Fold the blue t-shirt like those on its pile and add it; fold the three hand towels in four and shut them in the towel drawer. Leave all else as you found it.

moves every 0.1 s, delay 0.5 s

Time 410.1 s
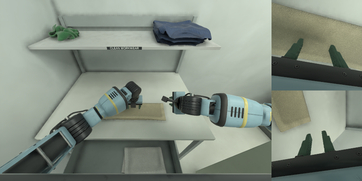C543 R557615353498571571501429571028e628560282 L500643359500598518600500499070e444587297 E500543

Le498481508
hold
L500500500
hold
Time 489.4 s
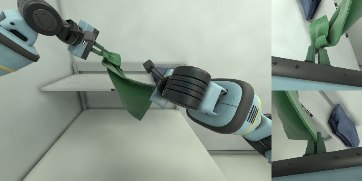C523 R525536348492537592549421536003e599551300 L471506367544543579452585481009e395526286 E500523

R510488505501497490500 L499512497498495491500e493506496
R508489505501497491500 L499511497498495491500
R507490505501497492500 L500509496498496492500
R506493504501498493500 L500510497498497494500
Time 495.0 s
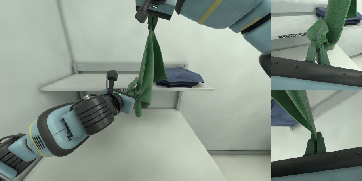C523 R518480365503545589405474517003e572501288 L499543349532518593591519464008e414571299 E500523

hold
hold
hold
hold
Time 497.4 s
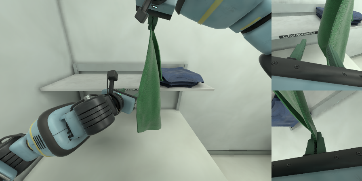C523 R518480365503545589405474517003e573501288 L499543349532518593592520465055e414571299 E500523

L490500488
L488500486
L488501485
L488501485
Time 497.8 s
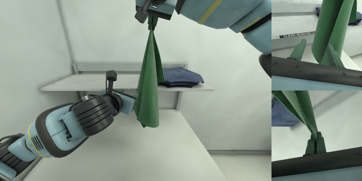C523 R518480365503545589405474517003e573501288 L498543348532518593592520465055e414571299 E500523

L490501486e488499495
L494502490501500498500e490502495
L498504493502501497500e494507495
L499508495503501496500e495513495
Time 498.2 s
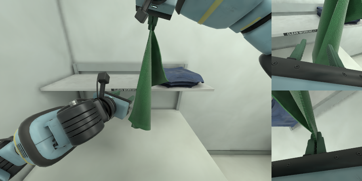C523 R518480365503545589405474516003e573501288 L493543343532518593592520465055e410571297 E500523

L499510495504500495500e495516493
L500514495504500494500e495519490
R500498499500500499500 L500517495504501494500e493521488
L500523496503501495500e492525485
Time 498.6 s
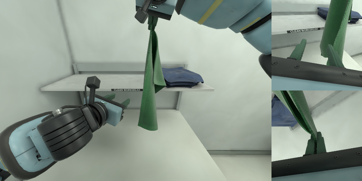C523 R518480366503545589405474516003e573501288 L490544338533516593592518465055e406572295 E500523

L500526497503501495500e493526483
L500526498504501495500e492524481
L500530498503500495500e492525480
L500528498503500495500e494523480
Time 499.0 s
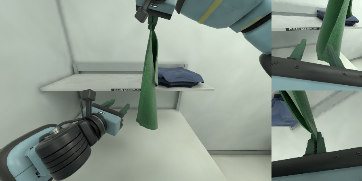C523 R518480365503545589405474517003e572501288 L490551335535508594593512465055e402581290 E500523

L500528499503500496500e494522480
L500528499503501496500e495520481
L500525499502501496500e495517482
L500522500502500497500e497513484
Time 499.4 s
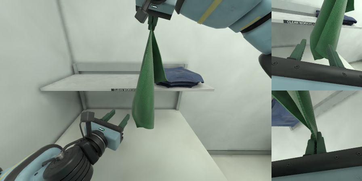C523 R518480365503546589405475517003e572501288 L490561334536501593593507464055e400590284 E500523

L500518500502500498500e498510487
L500516500501500499500
R500501501 L500511500501500499500
L500504500
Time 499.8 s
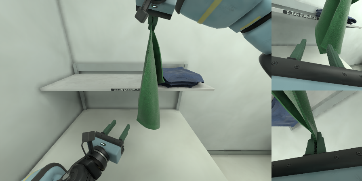C523 R518480365504546589405475517003e572501288 L490575333537494593593502464055e397601273 E500523

hold
L500500500
hold
hold
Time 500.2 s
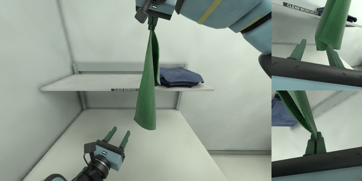C523 R518480365504546589405475517003e572501288 L490581333536491593593501464055e396605269 E500523

hold
L499499501
hold
hold
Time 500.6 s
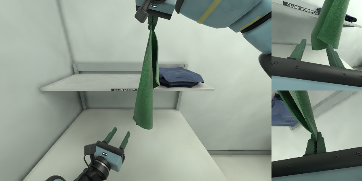C523 R518480365504545589405475517003e572501288 L490582333536491593593500464055e396605268 E500523

hold
hold
hold
hold
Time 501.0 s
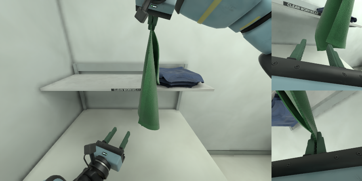C523 R518480365503546589405475517003e572501288 L490581333536491593593500464055e396605268 E500523

hold
hold
hold
hold
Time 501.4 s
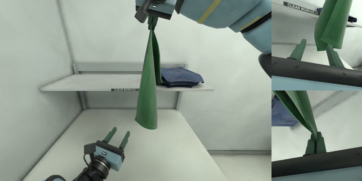C523 R518480365504546589405475517003e572501288 L490581333536491593593500464055e396605268 E500523

hold
hold
hold
hold
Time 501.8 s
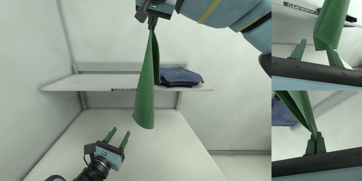C523 R518480365504546589405475517003e572501288 L490581333536491593593500464055e396605268 E500523

hold
hold
hold
hold
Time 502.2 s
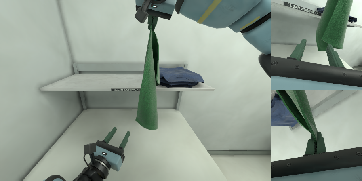C523 R518480365504546589405475517003e572501288 L490581333536491593593500464055e396605268 E500523

hold
hold
hold
hold
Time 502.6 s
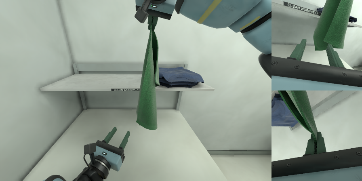C523 R518480365504546589405475517003e572501288 L490581333536491593593500464055e396605268 E500523

hold
hold
hold
hold
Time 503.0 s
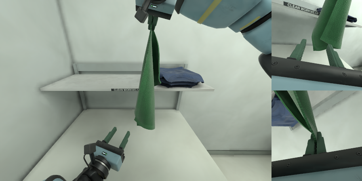C523 R518480365504546589405475517003e572501288 L490581333536491593593500464055e396605268 E500523

hold
hold
hold
hold
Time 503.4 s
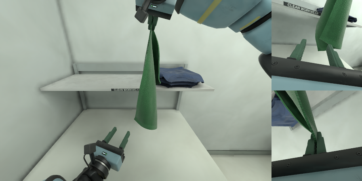C523 R518480365504546589405475517003e572501288 L490581333536491593593500464055e396605268 E500523

hold
hold
hold
hold
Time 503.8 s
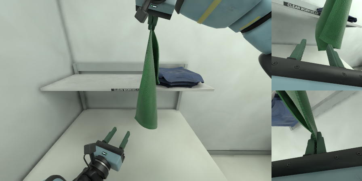C523 R518480365504546589405475517003e572501288 L490581333536491593593500464055e396605268 E500523

hold
hold
hold
hold
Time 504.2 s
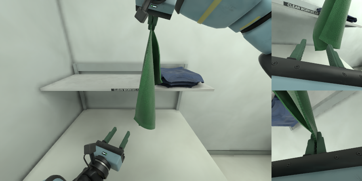C523 R518480365504546589405475517003e572501288 L490581333536491593593500464055e396605268 E500523

hold
hold
hold
hold
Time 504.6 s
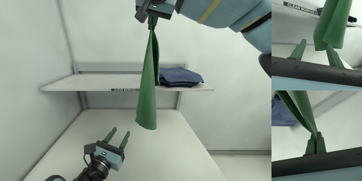C523 R518480365504546589405475517003e572501288 L490581333536491593593500464055e396605268 E500523

hold
hold
hold
hold
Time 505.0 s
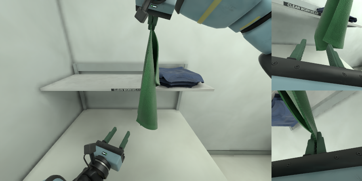C523 R518480365504546589405475517003e572501288 L490581333536491593593500464055e396605268 E500523

hold
hold
hold
hold
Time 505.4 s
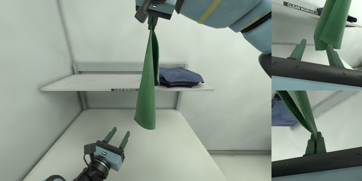C523 R518480365504546589405475517003e572501288 L490581333536491593593500464055e396605268 E500523

hold
hold
hold
hold
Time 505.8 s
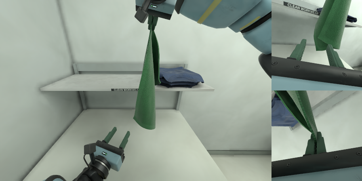C523 R518480365504546589405475517003e572501288 L490581333536491593593500464055e396605268 E500523

hold
hold
hold
hold
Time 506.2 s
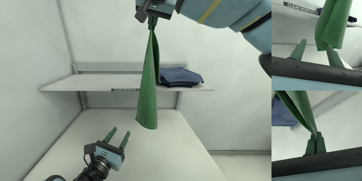C523 R518480365504546589405475517003e572501288 L490581333536491593593500464055e396605268 E500523

hold
hold
hold
hold
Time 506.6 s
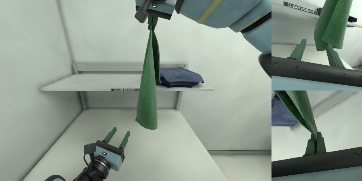C523 R518480365504546589405475517003e572501288 L490581333536491593593500464055e396605268 E500523

hold
hold
hold
hold
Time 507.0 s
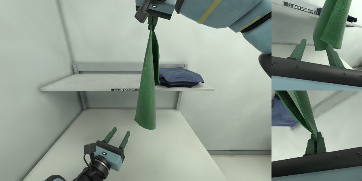C523 R518480365504546589405475517003e572501288 L490581333536491593593500464055e396605268 E500523

hold
hold
hold
hold
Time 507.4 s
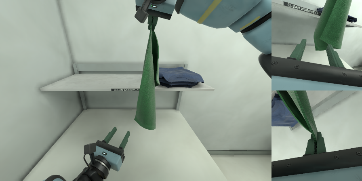C523 R518480365504546589405475517003e572501288 L490581333536491593593500464055e396605268 E500523

hold
hold
hold
hold
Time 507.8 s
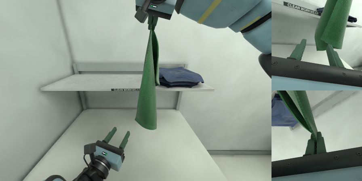C523 R518480365504546589405475517003e572501288 L490581333536491593593500464055e396605268 E500523

hold
hold
hold
hold
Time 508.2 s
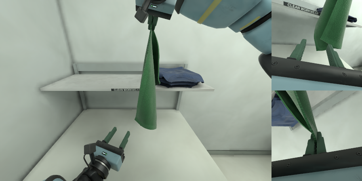C523 R518480365504546589405475517003e572501288 L490581333536491593593500464055e396605268 E500523

R500500500500499500500
R500500500500498500500 L501500500499501500500
R500500500500497500500 L502500500499502500500
R499500499500497500500 L501500500500502500500
R499501499500496500500 L501500500500502500500
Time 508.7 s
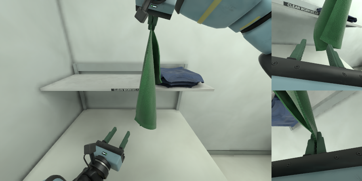C523 R518480365504546589405475517003e572501288 L490581333536491593593500464055e396605268 E500523

R499501499500496500500 L502500500500502500500
R499500500500495500500 L502500500499502501500
R499500500500494500500 L502501500499503501500
R499500499500494500500 L503500500500504500500
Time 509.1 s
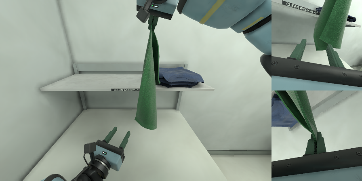C523 R518480365500546589404474513003e574501288 L490582333538492592592500462055e395604269 E500523

R499500498500493500500e509501500 L503500501499504500500
R499500498500493499500 L503500501499503501500
R499500499501493500500 L503500500499503501500
R498502499500492500500 L504501500499504500500
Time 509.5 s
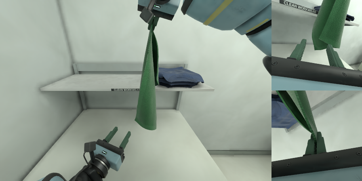C523 R518480365494546589404474507003e576502289 L491581333541493591591501459055e395604269 E500523

R499501499500491500500 L503500500500505500500
R499500499500491500500 L503500500499505501500
R498501498500491500500 L503500500499505501500
R498501498500490500500 L504500500499505501500
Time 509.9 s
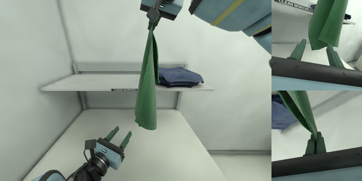C523 R517480364486546588403475497003e579503289 L492582334546494589589501454055e393602269 E500523

R499501498500490500500 L504501501499505501500
R499500498500491500500 L504501501499505501500
R499501498500491500500 L504500500499504500500
R499501498500490500500 L504500500499505500500
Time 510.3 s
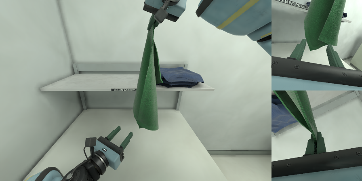C523 R516481364473546585405474483003e584506290 L494582334553496585585501447055e391599270 E500523

R499501498501490500500 L504500500499505501500
R499501498500491500500 L504500500499505501500
R499501498500491500500 L504500500499505501500
R498500497500490500500 L503500500499505501500
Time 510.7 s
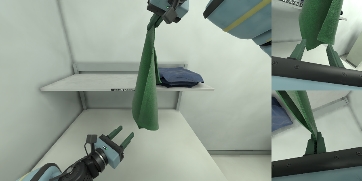C523 R516481363461546580408474470003e587509291 L496582334559497581581501441055e390597270 E500523

R499500497500491500500 L503501500499505501500
R499500498500491500500 L503500500499504500500
R499501498500491500500 L504500500499504500500
R499501497500492500500 L504500500500504501500e497491504
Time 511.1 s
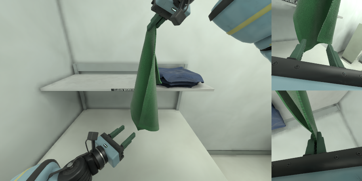C523 R515481362450546573414475457003e589512292 L497582334565499576576501435055e388594271 E500523

R499501497500493500500 L503500500500504501500
R499501498500493500500 L503500500499504501500
R499501498500493500500 L502501500499504500500
R499500498500493500500 L502501500499503500500
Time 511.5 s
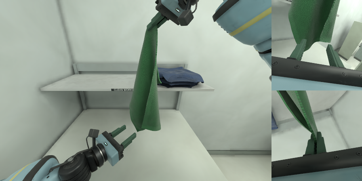C523 R515482361440546566420474445003e590514293 L499582334570501571571500430055e387591272 E500523

R499500499500494500500 L502500500499503501500
R499500498500495500500 L502499500500503501500
R500501498500496500500 L502500500500503500500
R500501499500496500500
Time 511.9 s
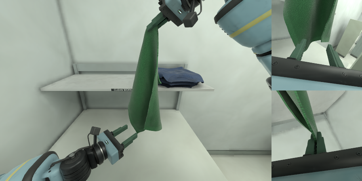C523 R515482360433546559427474437003e590516294 L500582334574502567567500426055e386588274 E500523

R500500499500496500500 L501500500499502500500
R500500499500497500500 L501500500
R500500499500498500500 L501500500
hold
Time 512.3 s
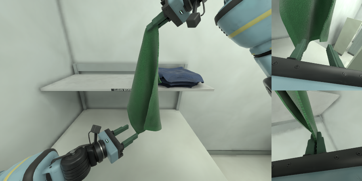C523 R514482359429546554431474432003e589516295 L501583334577503564564500423055e386586274 E500523

hold
hold
hold
hold
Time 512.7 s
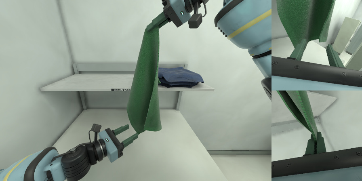C523 R514482359427546550435474428003e589517295 L501582334578503562562499422055e386585275 E500523

hold
hold
hold
hold
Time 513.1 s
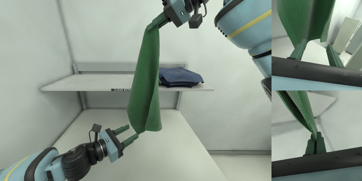C523 R514482359427546550435474428003e589517295 L502583334578504562562499422055e386585275 E500523

hold
hold
hold
hold
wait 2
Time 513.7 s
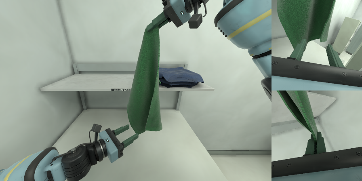C523 R514482359427546550435474428003e589517295 L502583334578504562562499422055e386585275 E500523

hold
hold
hold
hold
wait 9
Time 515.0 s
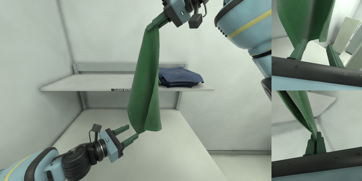C523 R514482359427546550435474428003e589517295 L502583334578504562562499422055e386585275 E500523

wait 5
L503500500
L506500500
L509501501
L511501502500501501500
L514501503
L516500503501500500500
L517500504
L517501505
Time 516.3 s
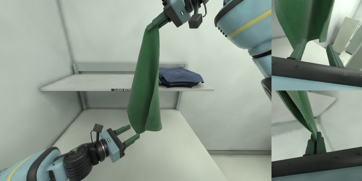C523 R514482359427546550435474428003e589517295 L504583334578503562562499422055e388586276 E500523

L518501506
L517501506
L516500507
L514500508e513497511
